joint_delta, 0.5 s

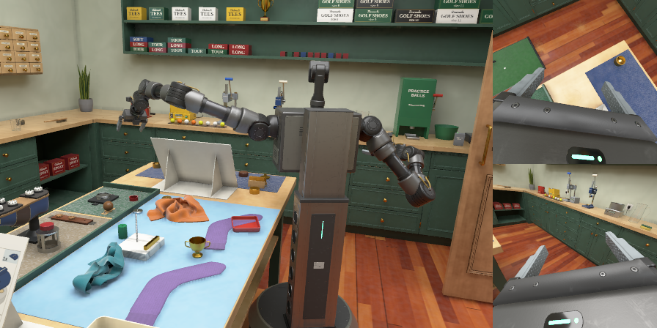R joints -31 32 60 141 -50 4 -134, 377 -433 207, 94 33 -7, 34 -86 38, 110. L joints 18 113 -30 67 -48 16 -80, 372 889 289, 51 38 -77, 49 -87 -10, 110. Torso joints 678. Base. Camera -1639 502 654, 96 -11 -26, -10 -99 4

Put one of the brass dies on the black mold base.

R501500499501500499500500 L507500494502500500499500 B531497391
